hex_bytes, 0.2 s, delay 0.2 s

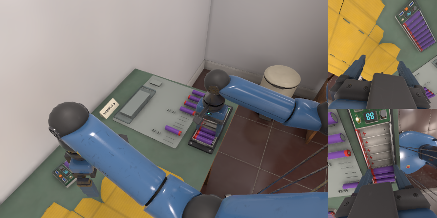R 142 678 517, 0 100 0, 88 0 -47, 63. L -195 569 289, 0 100 0, 2 0 100, 94. Camera 717, -2 74 67, 100 3 0

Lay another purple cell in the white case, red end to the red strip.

8008008008008008002B9800800800800800800000
